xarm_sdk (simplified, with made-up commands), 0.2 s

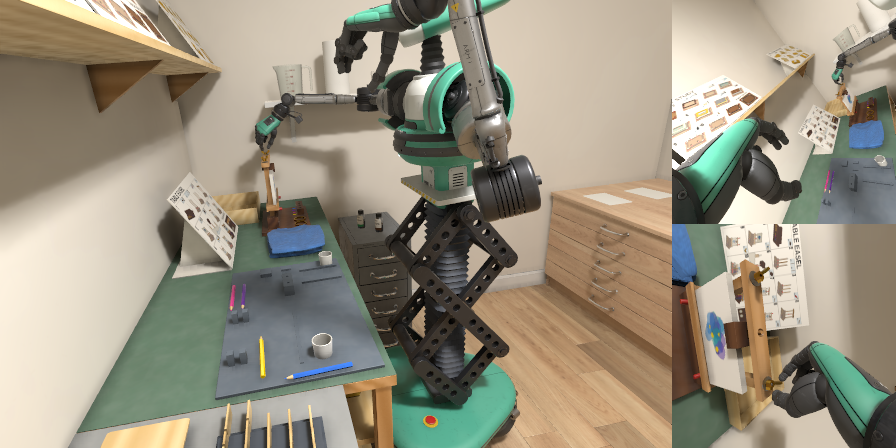R 481 -667 1081, 19 -49 -85, 85 51 -10, 6, tips 15 32 124, 16 62 126, 6 44 75, -10 40 66, -21 39 60. L 300 303 1326, 30 -40 -87, -51 70 -50, 57, tips 15 -11 124, 23 -83 126, 6 -82 126, -10 -40 66, -21 -39 59. Base. Camera 488 1038 1315, -16 -93 -34, -98 19 -8
right.set_servo_cartesian([480.8, -667.2, 1080.8, -173.3, 30.9, 124.4])
right.set_gripper_position(55)
right.move_thumb(15.4, 31.7, 124.3)
right.move_index(15.7, 62.1, 125.8)
right.move_middle(6.4, 43.7, 74.6)
right.move_ring(-9.6, 40.0, 65.6)
right.move_little(-21.4, 39.5, 59.5)
left.set_servo_cartesian([299.8, 302.7, 1326.0, -150.3, 0.5, -144.0])
left.set_gripper_position(502)
left.move_thumb(15.3, -10.8, 124.5)
left.move_index(23.4, -82.6, 125.6)
left.move_middle(6.0, -82.4, 125.7)
left.move_ring(-10.0, -40.1, 66.0)
left.move_little(-21.0, -39.5, 59.3)
base.move(0.0, 0.0, 0.0)

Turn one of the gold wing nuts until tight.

right.set_servo_cartesian([480.9, -667.7, 1068.7, -173.7, 30.7, 125.6])
right.set_gripper_position(53)
right.move_thumb(15.6, 32.0, 123.8)
right.move_index(15.6, 62.1, 125.8)
right.move_middle(6.3, 43.6, 74.8)
right.move_ring(-10.1, 40.0, 65.8)
right.move_little(-21.5, 39.5, 59.9)
left.set_servo_cartesian([300.4, 302.7, 1325.8, -150.3, 0.5, -144.0])
left.move_thumb(15.3, -11.4, 124.5)
left.move_ring(-10.1, -40.1, 65.6)
left.move_little(-21.1, -39.5, 59.0)
base.move(-0.1, -0.1, 0.0)
